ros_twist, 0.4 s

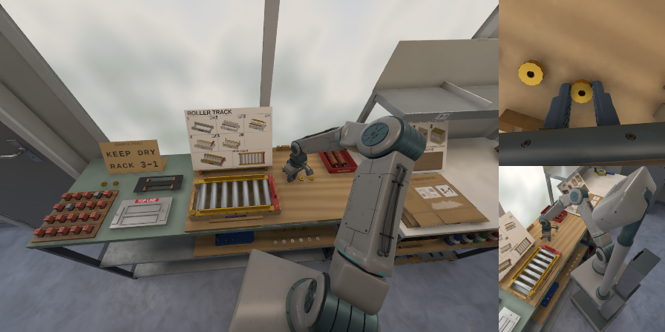R 581 129 33, 0 0 -100, -77 63 0, 23. Base. Head 18 48. Camera -1 175 734, 64 21 -74, 31 -95 0

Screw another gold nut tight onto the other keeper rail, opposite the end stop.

twist: {linear: {x: 0.003, y: 0.001, z: 0.084}, angular: {x: 0.00, y: 0.00, z: 0.09}}
gripper: {position: 0.019}
cmd_vel: {linear: {x: 0.000, y: 0.000}, angular: {z: 0.000}}
head: {pan: 0.00, tilt: 0.00}
